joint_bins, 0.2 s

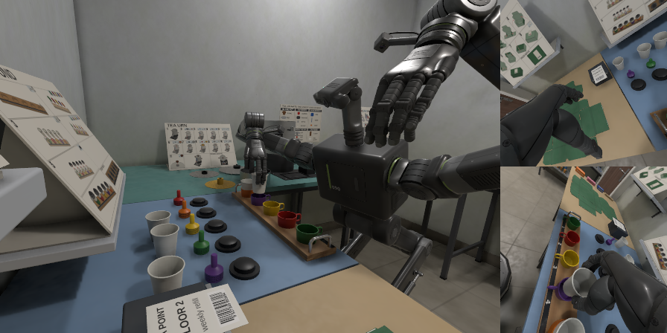R joints 144 66 -95 128 113 -64 4, 427 -158 110, 0 0 -100, 50 87 0, 44, tips 15 17 124, 24 76 125, 6 76 125, -10 41 61, -21 40 55. L joints 153 56 -81 94 94 -103 39, 516 300 303, 0 -1 -100, -100 0 0, 96, tips 15 12 123, 21 -106 124, 4 -106 125, -13 -107 122, -28 -104 102. Torso joints 73. Base. Camera 914 475 327, -56 -80 -21, -82 57 3

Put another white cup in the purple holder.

130 131 116 135 120 138 128 79 128 128 128 128 128 128 128 128 128 128 128 128 128 128 128 130 127 129 127 128 127 128 255 128 128 128 128 128 128 128 128 128 128 128 128 128 128 128 127 128 128 128
